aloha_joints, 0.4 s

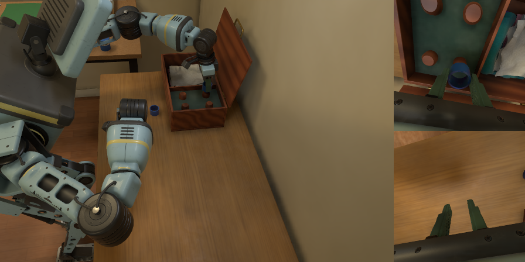R joints 135 49 -86 129 -76 95 -98, 391 -187 140, 0 0 -100, 1 100 0, 32. L joints 137 15 -104 53 102 -84 36, 691 145 140, 13 0 -99, 2 100 0, 40. Torso joints 310. Base. Camera 407 -810 959, 18 64 -74, 98 -19 7
[2.398, 0.257, -1.807, 0.931, 1.785, -1.467, 0.629, 0.36, 2.361, 0.855, -1.506, 2.254, -1.322, 1.658, -1.714, 0.29, 0.310, 0.000, 0.000, 0.000]

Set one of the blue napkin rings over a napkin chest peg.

[2.354, 0.270, -1.809, 0.960, 1.755, -1.425, 0.648, 0.33, 2.361, 0.855, -1.506, 2.254, -1.322, 1.658, -1.714, 0.29, 0.310, 0.000, 0.000, 0.000]
